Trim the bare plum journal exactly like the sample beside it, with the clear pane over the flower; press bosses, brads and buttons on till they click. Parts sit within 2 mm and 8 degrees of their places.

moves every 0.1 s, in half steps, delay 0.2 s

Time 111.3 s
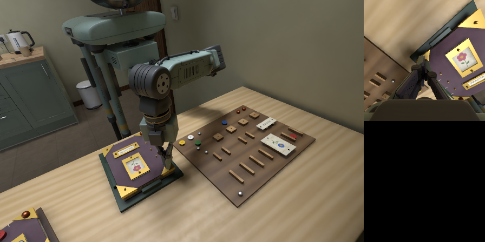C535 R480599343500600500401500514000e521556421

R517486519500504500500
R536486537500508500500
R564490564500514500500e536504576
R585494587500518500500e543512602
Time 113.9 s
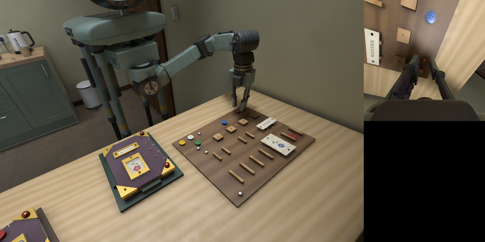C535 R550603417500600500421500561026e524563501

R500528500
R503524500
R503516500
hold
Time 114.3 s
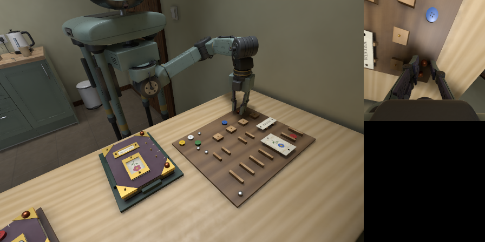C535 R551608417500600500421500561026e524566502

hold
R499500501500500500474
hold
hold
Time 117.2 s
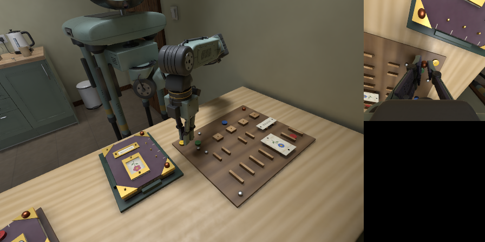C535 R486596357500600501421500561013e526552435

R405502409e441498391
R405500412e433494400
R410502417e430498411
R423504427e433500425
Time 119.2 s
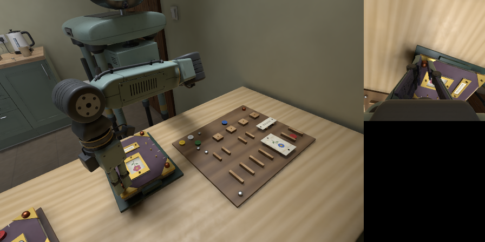C535 R451598324500600500421500561013e501554397

R501512501
R500508500
R500508500
hold
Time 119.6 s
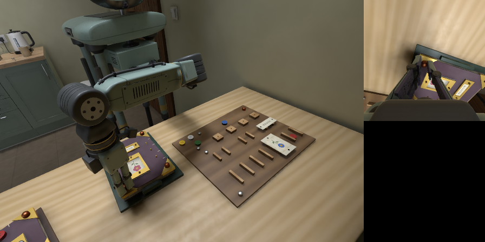C535 R451600325500600500421500561013e502555398

hold
hold
R501506499
R501512499
R501518499
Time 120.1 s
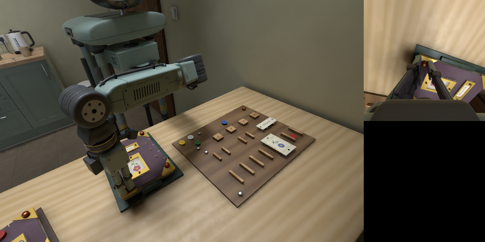C535 R451601325500600500421500561013e503555398

R501522499
R501526499
R500528497
R500528497
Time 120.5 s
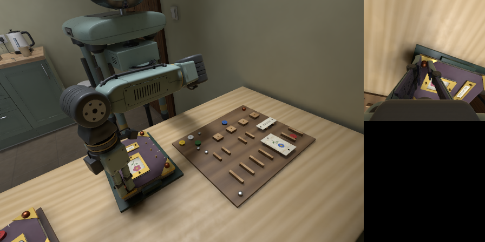C535 R451601325500600499421501561014e503556398

hold
hold
hold
R500510497e500496503
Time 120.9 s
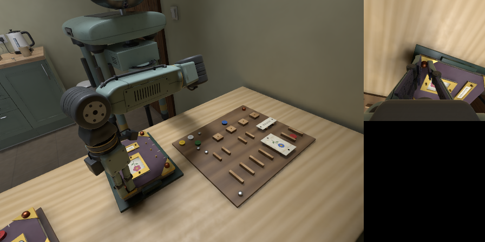C535 R451602325500600499421501561013e503556397

R500502497501500501510
R500500497
hold
R500500500
hold
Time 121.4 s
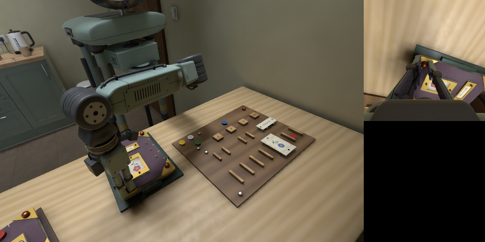C535 R451602325500600500421500561020e502555398

hold
hold
R500494500
R501488501
R506480506
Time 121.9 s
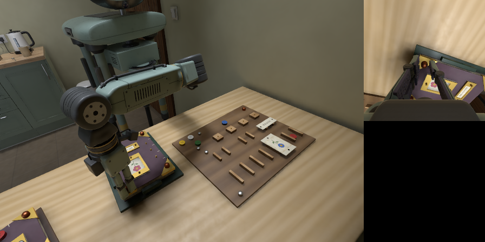C535 R451601325500600500421500561024e503555398

R517478517500500500503
R542480537
R565486559e555488564
R587492577e568490588
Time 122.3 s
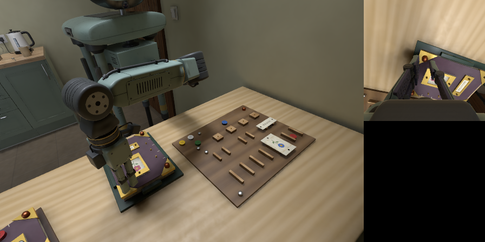C535 R455597329500600500421500561024e506554402

R592496586e570500597
R597500590e567508603
R598500588e559510606
R598502588e550514606
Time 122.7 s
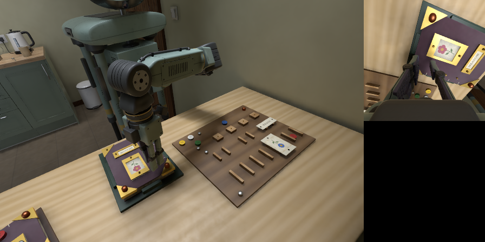C535 R475596346500600499421500561027e521553423

R600502590e543518608
R598500591e535522608
R600500593e528524613
R598500588e519526607
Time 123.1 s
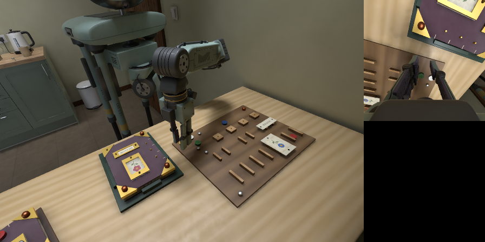C535 R496596366500600499421500561027e531557447

R598500588e509520606
R600502590e493498612
R598502588e487498604
R600502590e482502599
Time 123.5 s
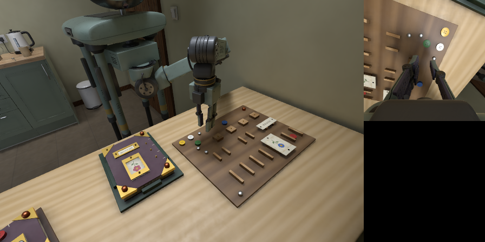C535 R519596387500600499421500561027e532560470

R598506588e475496593
R598510591e475504584
R597512590e478514573
R591516581e473500563
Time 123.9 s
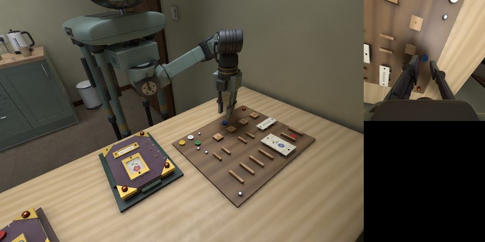C535 R538597404500600500421500561027e528561490

R579518570e474494550
R562514557e484502534
R543514539e493512521
R525510521e497510511
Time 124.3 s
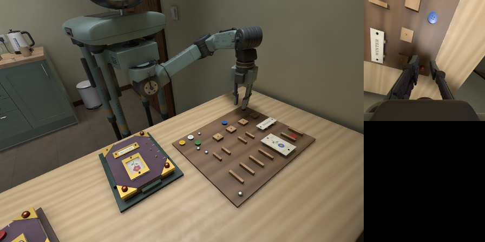C535 R554600419499600500421500561027e523562501

R509508508e497502506
Re499500501
hold
hold
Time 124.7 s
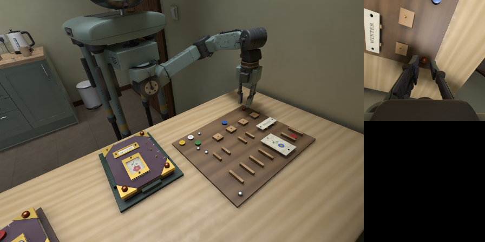C535 R558602422500600500421500561027e523563503

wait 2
R500508500
R500518500
R501526501
R500528500
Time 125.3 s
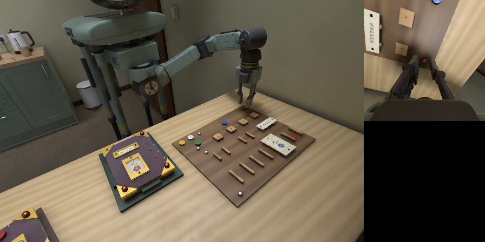C535 R558604422500600500421500561027e523564503

R500524500
R500516500
hold
R500502500
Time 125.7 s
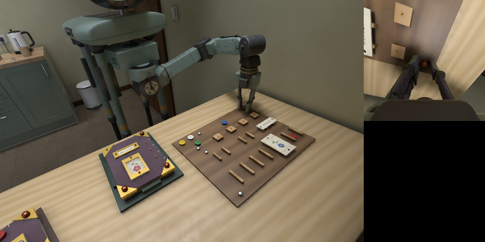C535 R558609422500600500421500561027e524567504

R500500500500500500473
hold
hold
hold
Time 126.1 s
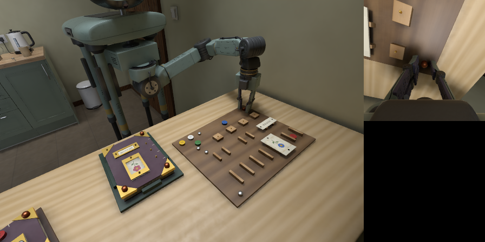C535 R558609422500600500421500561022e524567504

hold
hold
hold
hold
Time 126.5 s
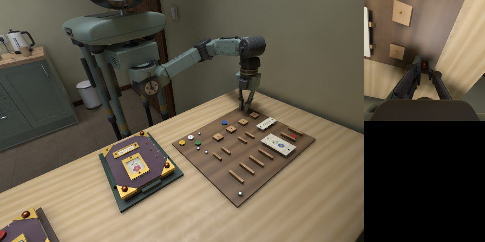C535 R558609422500600500421500561014e524567504

hold
hold
R499490499
R494478497e496484499
R477466489e496474493
